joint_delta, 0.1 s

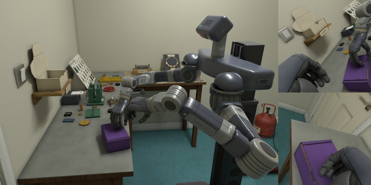R joints 39 75 -81 95 80 -60 0, 499 -41 884, -4 8 -100, 58 81 4, 28, tips 16 24 125, 21 64 124, 3 70 126, -12 69 121, -27 72 109. L joints 79 80 -61 108 113 -65 -16, 448 215 1056, 18 -36 -92, -66 64 -38, 20, tips 15 -29 124, 21 -64 125, 4 -64 125, -13 -65 122, -28 -67 109. Torso joints 490. Base. Camera 531 987 1466, -11 -93 -36, -99 12 0

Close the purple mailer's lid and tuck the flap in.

R497496495494499500493501t500500500i500501501m500499500r500500500l500500500 L525579556481557412475501t500500500r501500500l500499500 T499 B500500500
